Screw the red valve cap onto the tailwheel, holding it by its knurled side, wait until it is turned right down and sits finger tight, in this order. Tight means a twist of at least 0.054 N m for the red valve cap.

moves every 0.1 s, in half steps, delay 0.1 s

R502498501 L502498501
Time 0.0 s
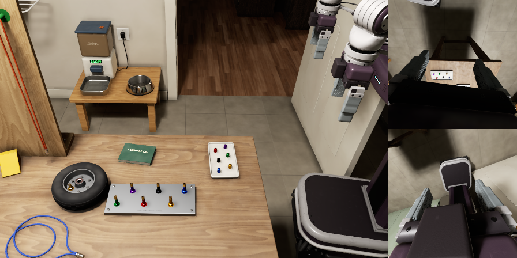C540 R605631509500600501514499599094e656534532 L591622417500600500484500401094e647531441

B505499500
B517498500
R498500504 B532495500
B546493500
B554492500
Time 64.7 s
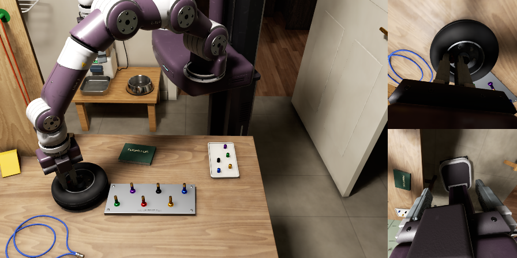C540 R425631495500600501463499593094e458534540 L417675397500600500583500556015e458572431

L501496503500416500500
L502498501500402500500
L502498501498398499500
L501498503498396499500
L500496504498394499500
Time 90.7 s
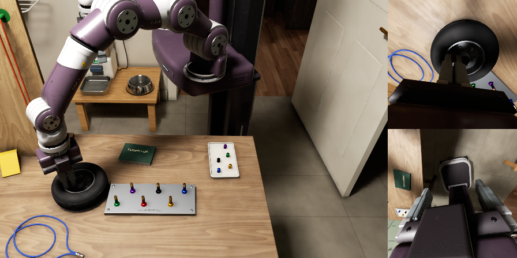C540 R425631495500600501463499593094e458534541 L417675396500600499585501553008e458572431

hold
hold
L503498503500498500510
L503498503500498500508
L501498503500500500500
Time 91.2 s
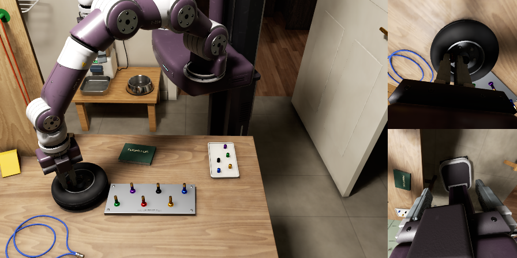C540 R425631495500600501463499593094e458534541 L417675397500600500584500554018e458572431

hold
L501498503500488500500
L501498503500468500500
L501498503500442500500
L501498503500418500500
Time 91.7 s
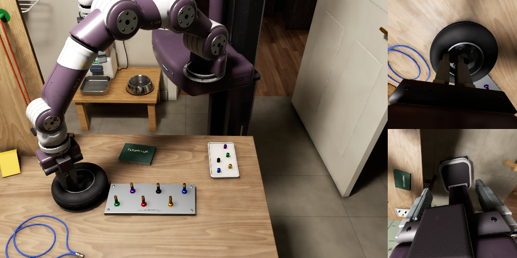C540 R425631495500600501463499593094e458534541 L417675397500600500576500565016e458572431

L501496503498402499500
L502496501498396499500
L501498503500394500500
L501498503500396500500
L501498503498406499500
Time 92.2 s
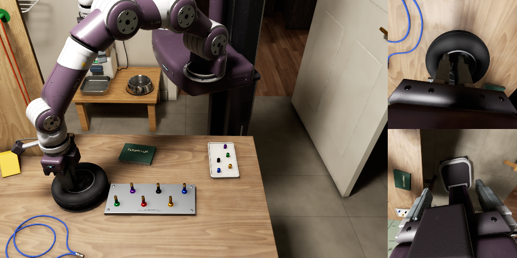C540 R425631495500600501463499593094e458534541 L417675397500600500497500600016e458572431

L499496502498426499500
L501498503500454500500
L502498501500478500500
hold
hold
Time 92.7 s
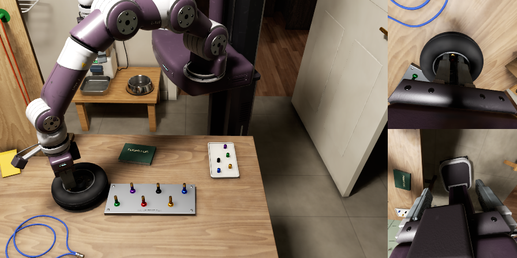C540 R425631495500600501463499593094e458534541 L417675396500600500451500587016e458572431

hold
L501496503500502500484
hold
L501498503
hold
L501498503500510500500
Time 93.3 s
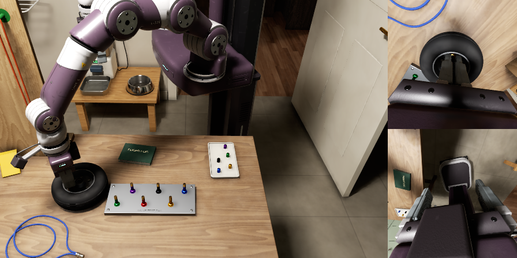C540 R425631495500600501463499593094e458534541 L417675396500600500452500588008e458572431

L501498503500530500500
L501498503499558502500
L501498503499584502500
L501498503500600500500
L501498503500604500500
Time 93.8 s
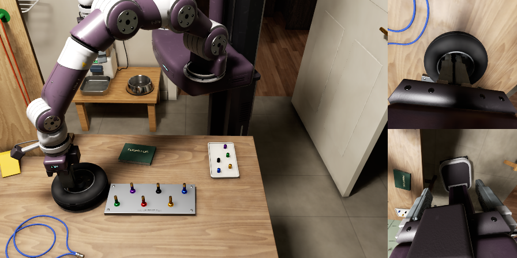C540 R425631495500600501463499593094e458534541 L417675396500600500497500600008e458572431

L501498503502604501500
L500498504502604501500
L500498504500594500500
L500498504500574500500
L501498503500494500500
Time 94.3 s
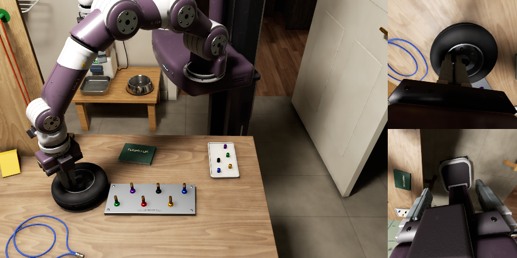C540 R425631495500600501463499593094e458534541 L417675396500600499576501565008e458572431

hold
hold
hold
hold
L501498503500512500500
L501498503500524500500
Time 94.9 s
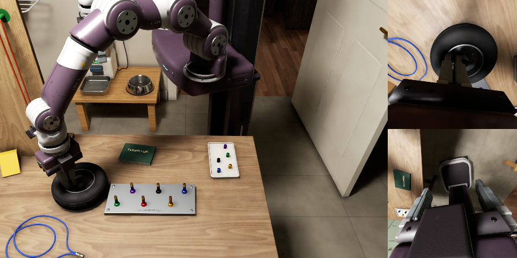C540 R425631495500600501463499593094e458534541 L417675396500600500570500572008e458572431

L502498501500520500500
hold
hold
L502498501500500500510
hold
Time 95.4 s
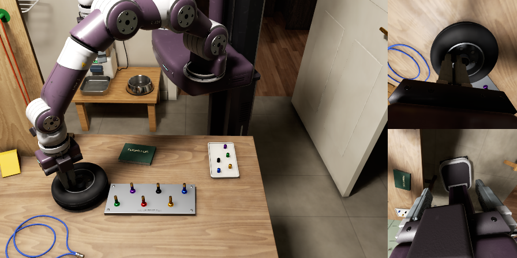C540 R425631495500600501463499593094e458534541 L417675396500600500577500563008e458572431

hold
hold
L500494504
L500478504
L501460503
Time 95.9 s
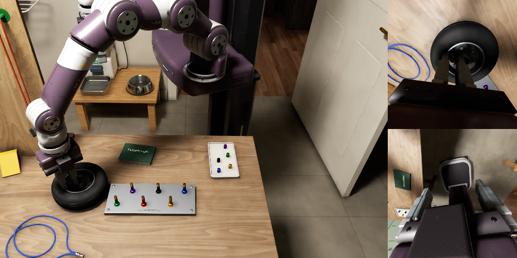C540 R425631495500600501463499593094e458534541 L417675396500600500577500563018e458572431

L505442504
L505430509
L512424518
L517424527
L520434530
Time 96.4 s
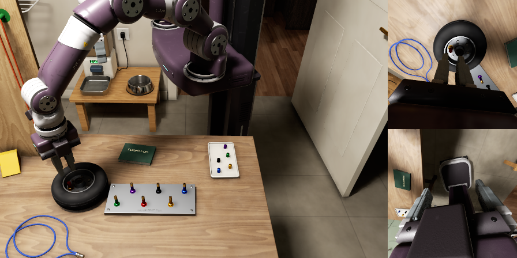C540 R425631495500600501463499593094e458534540 L418660398499600500577501563018e462562434

L517448527
L510470517
hold
hold
hold
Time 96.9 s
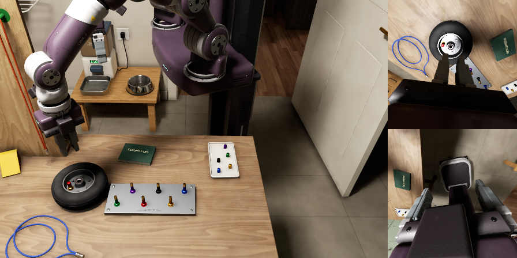C540 R425631495500600501463499593094e458534540 L422650403500600500577501563018e466554439

hold
hold
hold
hold
hold
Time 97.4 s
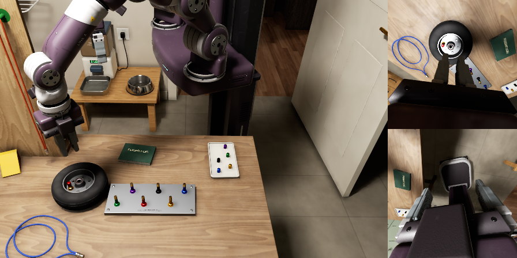C540 R425631495500600501463499593094e458534540 L421650403500600500577500563018e466554439

hold
hold
hold
hold
hold
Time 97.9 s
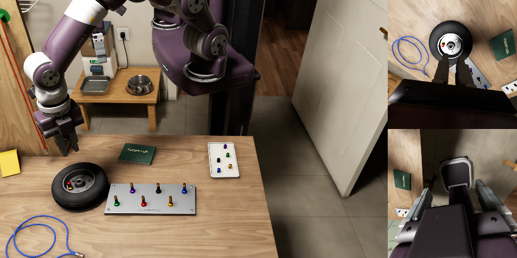C540 R425631495500600501463499593094e458534540 L421650403500600500577500563018e466554439

done
